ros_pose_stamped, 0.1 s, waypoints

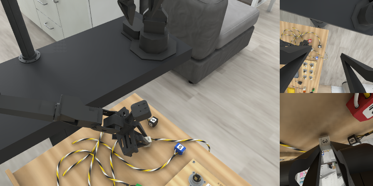R 433 120 850, 30 62 -72, -90 44 0, 19. L 269 226 1162, 1 -1 -100, 0 100 -1, 66. Camera 770 -185 1539, -53 44 -72, 62 78 1
right_pose: {position: {x: 0.4333, y: 0.1199, z: 0.8498}, orientation: {x: -0.490, y: 0.788, z: 0.198, w: 0.316}}
right_gripper: {position: 0.0193}
left_pose: {position: {x: 0.2688, y: 0.2259, z: 1.1619}, orientation: {x: 0.001, y: 1.000, z: -0.004, w: 0.004}}
left_gripper: {position: 0.0660}

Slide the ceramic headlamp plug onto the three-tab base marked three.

right_pose: {position: {x: 0.4329, y: 0.1194, z: 0.8496}, orientation: {x: -0.491, y: 0.790, z: 0.192, w: 0.313}}
right_gripper: {position: 0.0092}
left_pose: {position: {x: 0.2689, y: 0.2259, z: 1.1617}, orientation: {x: 0.000, y: 1.000, z: -0.003, w: 0.003}}
left_gripper: {position: 0.0599}
